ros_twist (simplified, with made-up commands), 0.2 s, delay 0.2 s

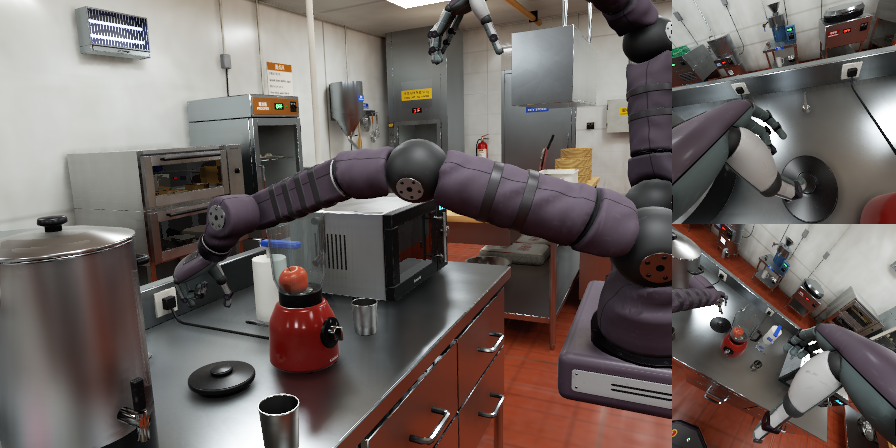R 410 -63 687, 0 0 -100, 100 0 0, 114, tips 15 -24 137, 21 109 141, 4 109 141, -13 110 136, -28 111 118. L 873 282 196, 14 -34 -93, -93 -36 0, 42, tips 15 -2 139, 15 -82 141, 6 -35 80, -9 -32 70, -22 -31 63. Camera 65 1056 537, 52 -84 -17, -86 -51 -6

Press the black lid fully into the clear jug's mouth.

right_twist: {linear: {x: 0.000, y: 0.000, z: 0.000}, angular: {x: 0.00, y: 0.00, z: 0.00}}
right_gripper: {position: 0.114}
right_thumb: {thumb_x: 0.000, thumb_y: 0.000, thumb_z: 0.000}
right_index: {index_x: 0.000, index_y: 0.000, index_z: 0.000}
right_middle: {middle_x: 0.000, middle_y: 0.000, middle_z: 0.000}
right_ring: {ring_x: 0.000, ring_y: 0.000, ring_z: 0.000}
right_little: {little_x: 0.000, little_y: 0.000, little_z: 0.000}
left_twist: {linear: {x: 0.001, y: -0.021, z: -0.165}, angular: {x: 0.25, y: 0.05, z: -0.45}}
left_gripper: {position: 0.042}
left_thumb: {thumb_x: 0.000, thumb_y: 0.000, thumb_z: 0.000}
left_index: {index_x: 0.000, index_y: 0.000, index_z: 0.000}
left_middle: {middle_x: 0.000, middle_y: 0.000, middle_z: 0.000}
left_ring: {ring_x: 0.000, ring_y: 0.000, ring_z: 0.000}
left_little: {little_x: 0.000, little_y: 0.000, little_z: 0.000}
